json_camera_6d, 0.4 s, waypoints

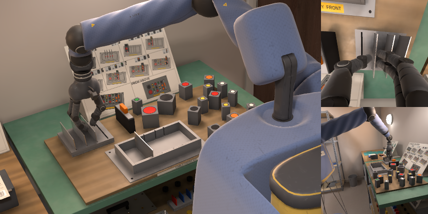R -257 54 1864, 2 86 51, -86 27 -42, 11, tips 0 -18 176, 15 16 178, -15 16 178. Camera 1972, -7 -85 -53
{"arm": {"position": [-0.257, 0.054, 1.864], "rotation": [0.503, 0.432, -0.749, -0.864, 0.275, -0.422], "gripper": 0.011, "thumb": [0.000, -0.018, 0.176], "index": [0.015, 0.016, 0.178], "middle": [-0.015, 0.016, 0.178]}}

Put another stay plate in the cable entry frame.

{"arm": {"position": [-0.256, 0.054, 1.863], "rotation": [0.503, 0.433, -0.748, -0.864, 0.274, -0.422], "gripper": 0.002, "thumb": [0.000, -0.013, 0.176], "index": [0.015, 0.011, 0.178], "middle": [-0.015, 0.012, 0.178]}}
